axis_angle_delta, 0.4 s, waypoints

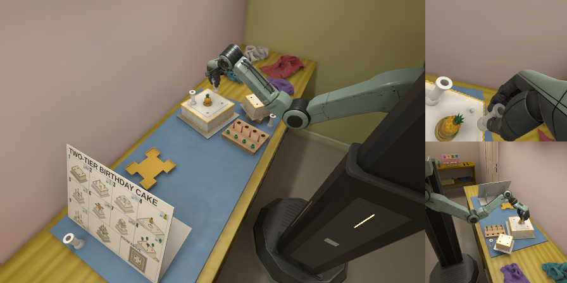R 183 728 208, 17 6 -98, 60 79 16, 9, tips 19 43 148, 31 71 150, 7 70 149, -13 51 67. Base. Camera -607 294 790, 57 33 -75, 49 -87 -1

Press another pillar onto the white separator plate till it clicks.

position: 1.5 4.7 -2.0; rotation: -0.18 0.71 0.68 10.1; gripper: 0.0; thumb: 0.3 2.8 -1.1; index: -0.3 -1.7 -0.7; middle: 0.0 -1.4 -0.7; ring: 0.0 -0.1 0.0
base: 0.0 0.0 0.0
